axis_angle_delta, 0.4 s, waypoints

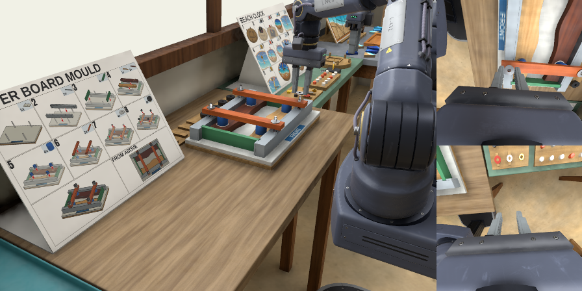R 301 -484 193, 0 0 -100, 0 -100 0, 31. L 373 -211 122, 0 4 -100, 100 0 0, 23. Base. Camera 5 892 515, 45 -77 -45, -86 -50 0

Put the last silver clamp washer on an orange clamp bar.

right position: 0.0 0.0 0.0; rotation: -0.99 0.13 -0.05 0.1
left position: 0.0 -0.5 -0.8; rotation: -0.93 0.27 -0.26 0.1; gripper: 0.0
base: 0.0 0.0 0.0
